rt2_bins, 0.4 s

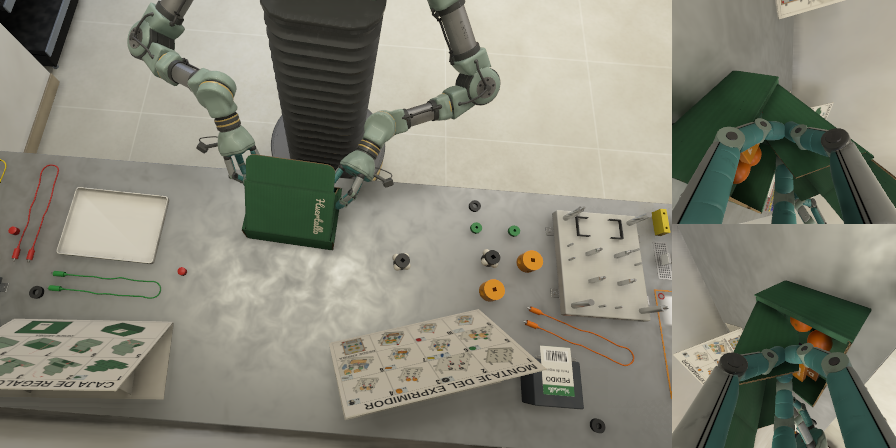R 556 -119 144, 60 34 -72, -78 46 -43, 1, tips 0 -5 145, 7 4 144, -11 7 147. L 570 117 120, 90 -35 -26, 41 46 79, 1, tips 0 7 145, 7 -3 142, -10 -6 147. Base. Camera 950 150 1149, -30 -3 -95, -16 99 2

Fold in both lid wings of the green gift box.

0 128 128 128 128 128 128 222 128 116 131 136 133 132 119 134 132 128 128 128 128 128 128 255 128 128 128 128 128 128 128 128 128 128 128 128
